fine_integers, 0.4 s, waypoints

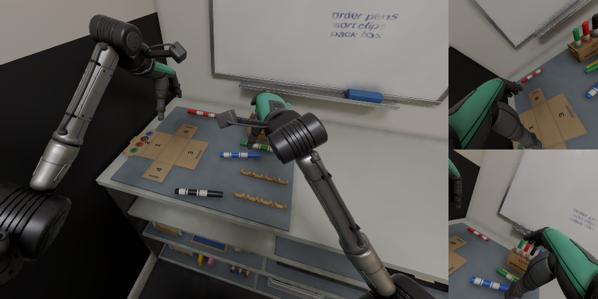R 544 -91 197, 51 14 -85, 85 -19 48, 96, tips 15 -12 123, 21 106 124, 4 106 125, -13 107 122, -28 104 102. L 630 131 203, 1 0 -100, -97 23 -1, 96, tips 15 12 123, 21 -106 124, 4 -106 125, -13 -107 122, -28 -104 102. Base. Head -2 36. Camera 146 -2 491, 72 -3 -69, -3 -100 1
54405,-9084,19743,21380,18283,7347,9600,1500,-1209,12305,2110,10569,12422,396,10637,12531,-1254,10675,12160,-2816,10441,10220,63021,13098,20302,-19379,24617,-40,9600,1503,1199,12308,2111,-10566,12423,395,-10619,12530,-1256,-10690,12154,-2814,-10438,10221,0,0,0,-352,6322

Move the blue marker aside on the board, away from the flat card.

54374,-9145,19761,21380,18282,7367,9600,1492,-1200,12307,2112,10562,12425,393,10631,12533,-1256,10666,12164,-2816,10434,10224,63002,13026,20324,-19356,24635,-37,9600,1503,1197,12309,2111,-10565,12424,395,-10619,12530,-1256,-10691,12154,-2815,-10438,10222,51,-1143,1050,-348,6324
